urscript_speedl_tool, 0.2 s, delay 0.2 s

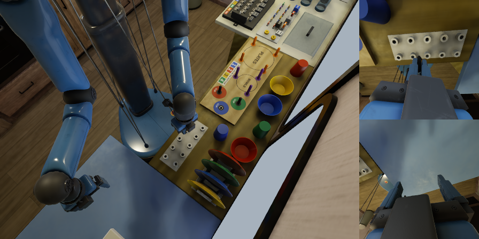R -312 728 51, 0 100 0, -75 0 -66, 94. L -6 824 318, 0 100 -1, -78 -1 -63, 12. Base. Camera 1671, -3 91 40, 100 3 0

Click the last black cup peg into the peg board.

speedl(in_tool([0.000, 0.000, 0.000, 0.00, 0.00, 0.00]), a=5) # right
rq_move(0) # right
speedl(in_tool([0.015, -0.229, -0.009, -0.01, 0.00, -0.17]), a=5) # left
rq_move(255) # left
set_base([0.000, 0.000, 0.00])
